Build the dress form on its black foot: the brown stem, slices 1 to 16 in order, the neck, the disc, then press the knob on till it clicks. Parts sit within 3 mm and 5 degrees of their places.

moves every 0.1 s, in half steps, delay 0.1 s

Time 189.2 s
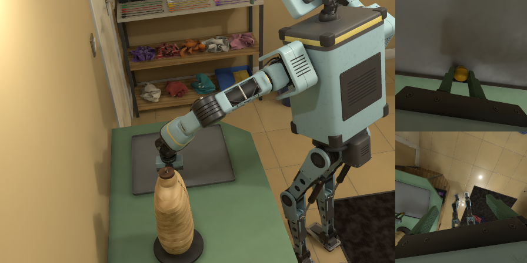C538 R555710769500600500579500561110e624689764 L442840602500600499600500505030e488729575

L500474500
L500452500
L500422500
L501400499
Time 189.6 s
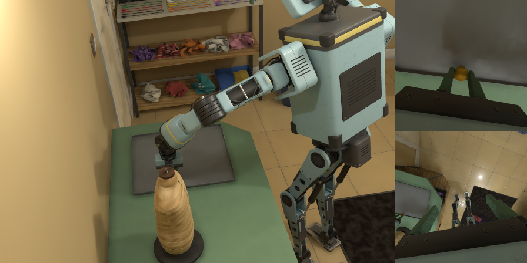C538 R555710769500600500579500561110e624689764 L442835602500600499600501505030e490727573

L501390487e537460449
L503392477e543466449
L504396465e547468451
L504400453e545470455
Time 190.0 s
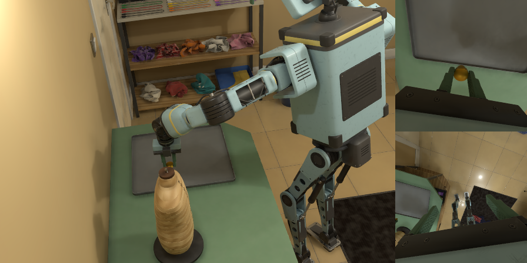C538 R555710769500600499579500561110e624689764 L442812600499600499600501505030e497718562

L504404445
L506404438
L510414434
L506412432
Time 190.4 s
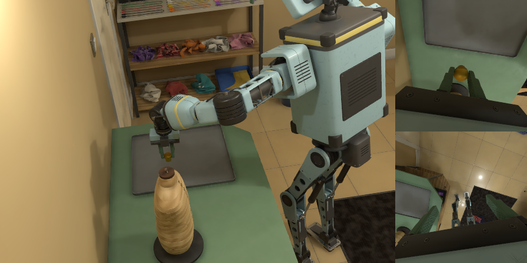C538 R555710769500600500579500561110e624689764 L444791588500600500600500505030e508712553

L506414429
L507416425e541486476
L507420425
L509420424
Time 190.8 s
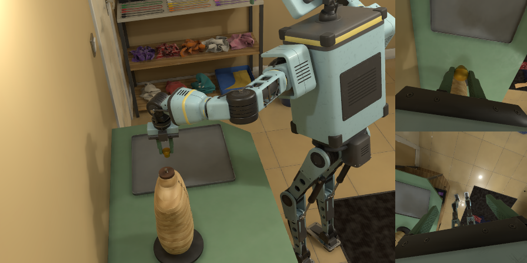C538 R555710769500600500579500561110e624689764 L446772573500600500600500505030e517707547

L509422421
L509424418
L509428415
L509430412
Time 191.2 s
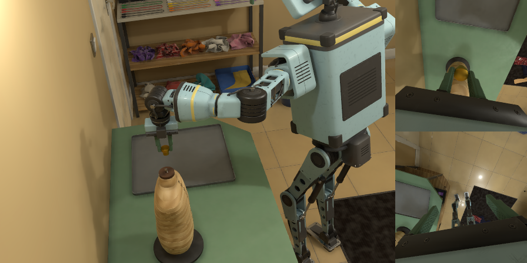C538 R555710769500600500579500561110e624689764 L448756556500600500600500505030e524703544

L509434410
L510436408
L512442404
L510456405
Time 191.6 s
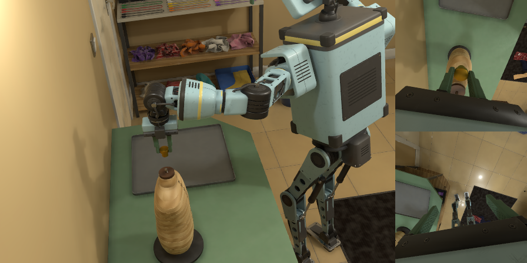C538 R555710769500600500579500561110e624689764 L450741537500600500600500505030e526700544

L507486422
L504516448
L501520473
hold
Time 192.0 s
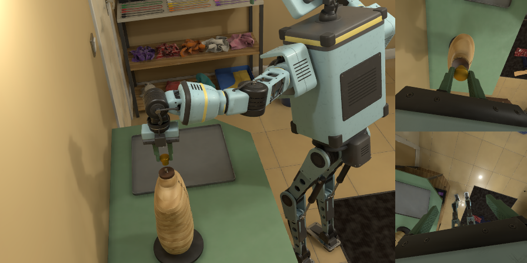C538 R555710769500600500579500561110e624689764 L452737521500600500600500505030e523699546

hold
L500498500
hold
hold
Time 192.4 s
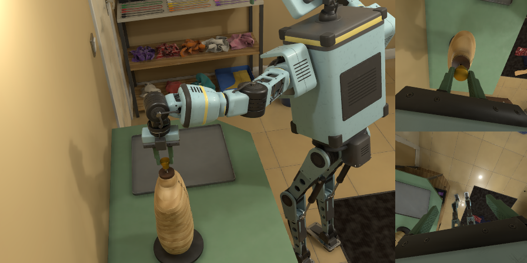C538 R555710769500600500579500561110e624689764 L452738520500600500600500505030e523699546

L499504501
L499510501
L499512501
L500512500
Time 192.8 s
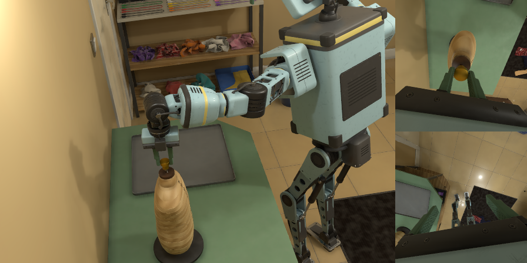C538 R555710769500600500579500561110e624689764 L452739520500600500600500505030e523700546

L500512500
L500512500
L500512500
L500510500
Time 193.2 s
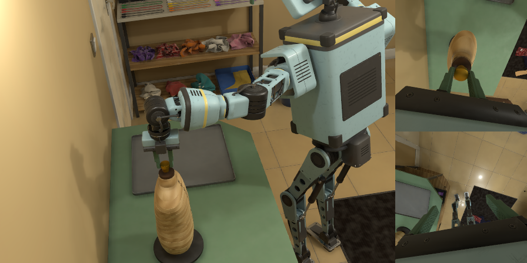C538 R555710769500600500579500561110e624689764 L452742520500600500600500505030e524701545

L500506500
hold
hold
L500504500
L500508500
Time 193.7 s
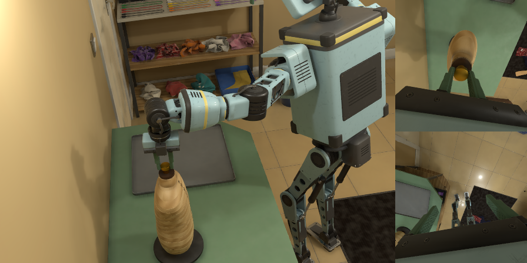C538 R555710769500600500579500561110e624689764 L452744520500600500600500505030e524702545

L500512500
L499516499
L497520500
L497522500
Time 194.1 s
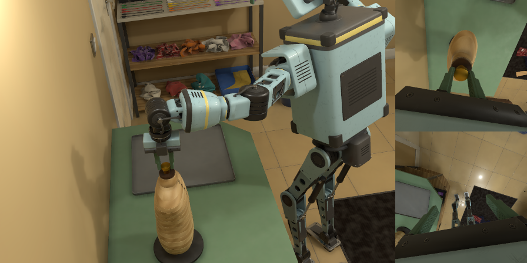C538 R555710769500600499579500561110e624689764 L452744520499600500600501506031e524702544

L497522500
hold
L496512499
L496506499
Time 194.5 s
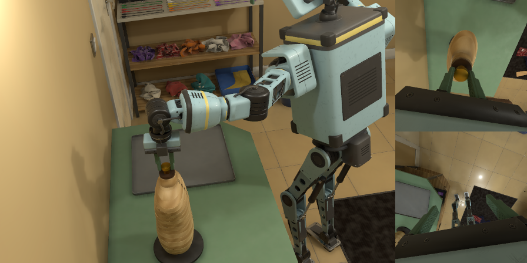C538 R555710769500600499579500561110e624689764 L452744520500600500600501506031e524702544

L499500499
L500494500
L501490499
L503488500
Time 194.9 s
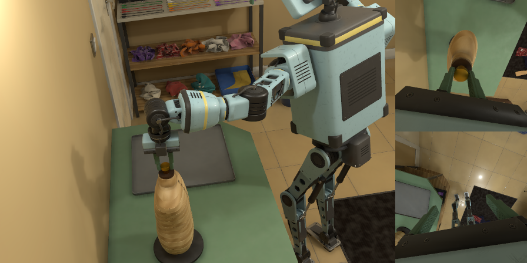C538 R555710769500600500579500561110e624689764 L452744520500600500600500505030e524702545

hold
hold
hold
L499502499
L499504499
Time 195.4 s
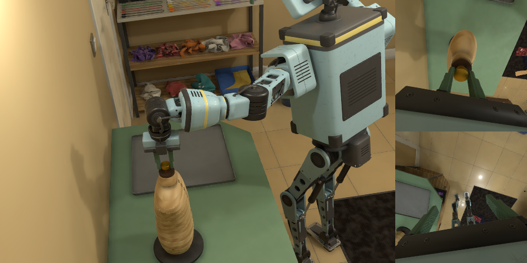C538 R555710769500600500579500561110e624689764 L452743520500600500600500505030e524701545

L499506501
L500506500
L500504500
hold
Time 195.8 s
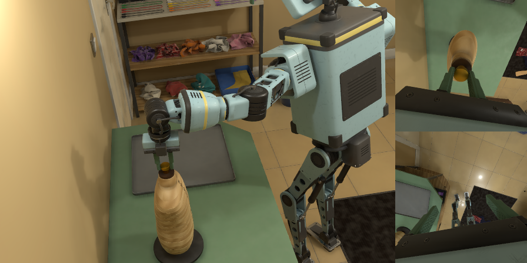C538 R555710769500600500579500561110e624689764 L452744520500600500600500505030e524702545

hold
hold
L501496499
L503492500
hold
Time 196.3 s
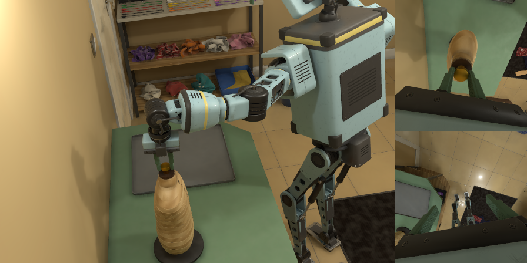C538 R555710769500600500579500561110e624689764 L452744519500600500600500505030e524702545

hold
L500502500
L500506500
hold
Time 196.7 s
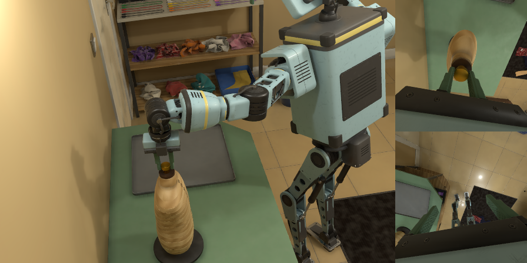C538 R555710769500600500579500561110e624689764 L452744520500600500600500505030e524702545

hold
hold
L500500500500500500529
hold
hold
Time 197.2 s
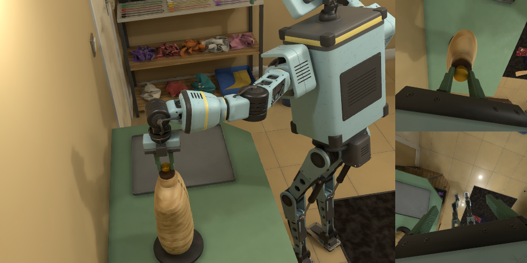C538 R555710769500600500579500561110e624689764 L452744520500600500600500505035e524702544

hold
hold
hold
L500492500
L500478500
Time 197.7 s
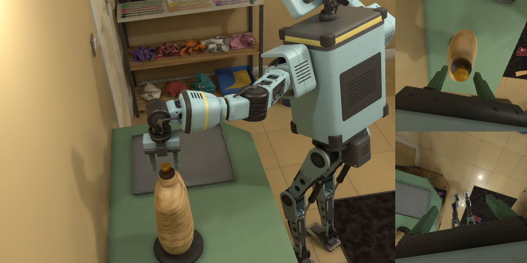C538 R555710769500600500579500561110e624689764 L452744520500600500600500505059e524702544

L506466514
L513460538
L520468562
L527484581
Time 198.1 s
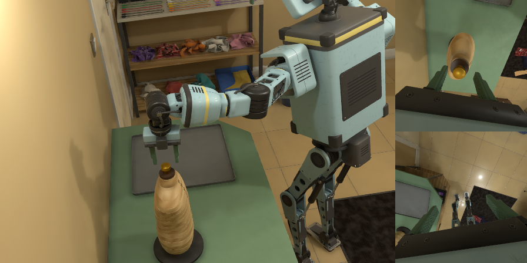C538 R555710769500600500579500561110e624689764 L453738523500600500600500505059e526699544

L531498591
L532502595
L531504596
L529504595
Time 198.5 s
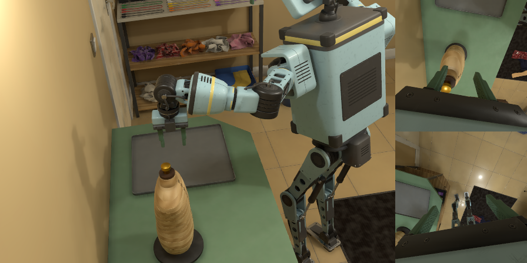C538 R555710769500600500579500561110e624689764 L459736542500600499600500505059e535698541

L529504586
L524502572
L515502550
hold
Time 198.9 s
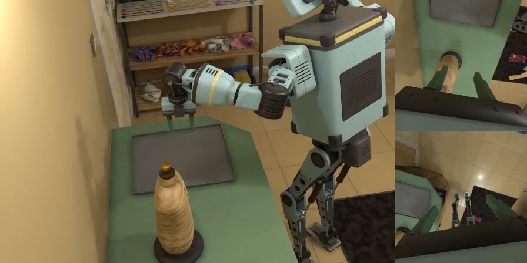C538 R555710769500600500579500561110e624689764 L465737560500600499600500505059e538698540

L501500504
L500500500
hold
hold
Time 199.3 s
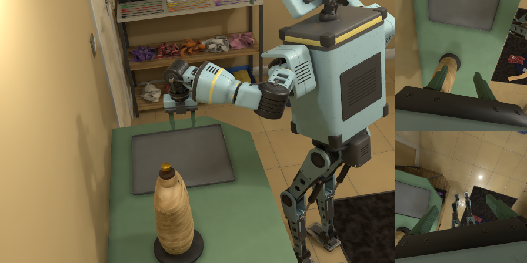C538 R555710769500600500579500561110e624689764 L466737563500600500600500505059e538698540

hold
hold
hold
hold
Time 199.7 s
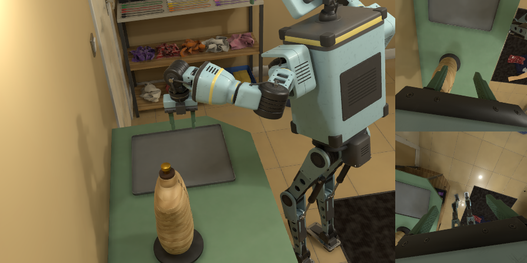C538 R555710769500600500579500561110e624689764 L466737563500600500600500505059e538698540

hold
hold
hold
hold
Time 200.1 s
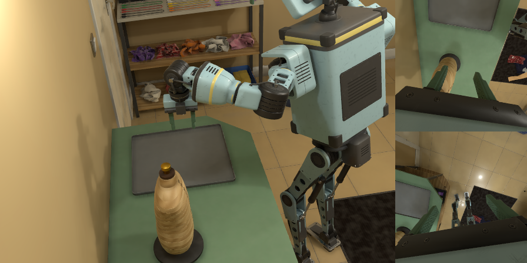C538 R555710769500600500579500561110e624689764 L466737563500600500600500505059e538698540

done
